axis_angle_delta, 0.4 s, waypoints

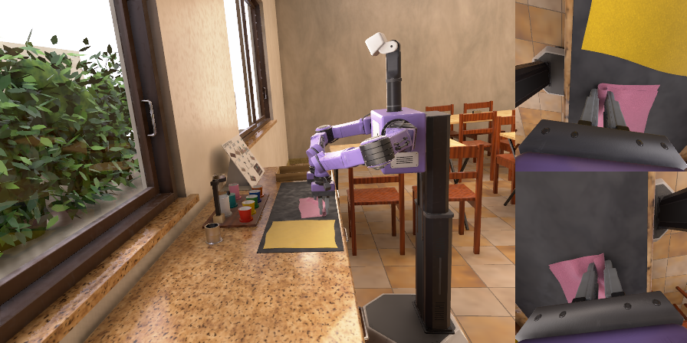R 403 42 17, 2 0 -100, -100 0 -2, 16. L 377 233 17, 2 0 -100, 100 1 2, 15. Base. Camera 360 1665 543, 19 -96 -23, -98 -17 -10

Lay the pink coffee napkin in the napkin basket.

right position: 0.7 0.0 -0.1; gripper: 0.6
left position: 0.6 0.1 -0.2; rotation: -0.15 0.17 0.97 0.1; gripper: 0.5
base: 0.0 0.0 0.0
